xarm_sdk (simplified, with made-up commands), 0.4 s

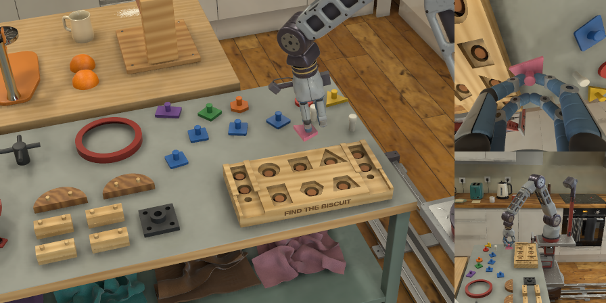R 549 -390 84, -16 3 -99, -20 -98 0, 9, tips 18 -13 146, 18 12 147, -18 5 144, -18 -6 144. Base. Camera 1068 931 1126, -17 -76 -62, -97 26 -5
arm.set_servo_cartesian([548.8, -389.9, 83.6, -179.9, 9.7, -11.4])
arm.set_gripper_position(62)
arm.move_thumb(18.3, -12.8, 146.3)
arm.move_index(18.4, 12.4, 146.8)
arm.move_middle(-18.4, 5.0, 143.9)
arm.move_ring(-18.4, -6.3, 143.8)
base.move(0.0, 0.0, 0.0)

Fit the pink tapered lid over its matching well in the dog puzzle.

arm.set_servo_cartesian([543.9, -354.8, 83.7, -180.0, 9.7, 6.4])
arm.set_gripper_position(0)
arm.move_thumb(18.3, -0.3, 141.1)
arm.move_index(18.4, -6.9, 138.0)
arm.move_middle(-18.4, -5.8, 138.4)
arm.move_ring(-18.4, 3.9, 139.0)
